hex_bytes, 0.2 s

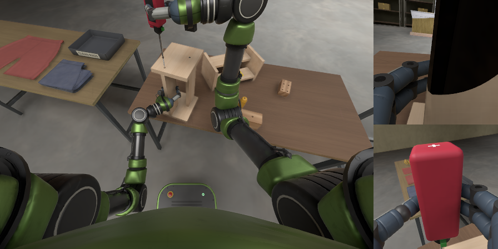R -87 161 468, -79 15 59, 59 -1 80, 35, tips 0 -23 143, 12 29 147, -12 29 147. L -71 532 532, 35 0 94, 94 -2 -35, 11, tips 0 19 144, 12 -9 145, -12 -10 145. Base. Head 0 60. Camera 700, 0 87 50, 100 0 0

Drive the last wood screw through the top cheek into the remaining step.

7CF8058047FB7F57DDD87800800800800800800800800800800800800800800800FFF800800800800800800800800800800800800800800
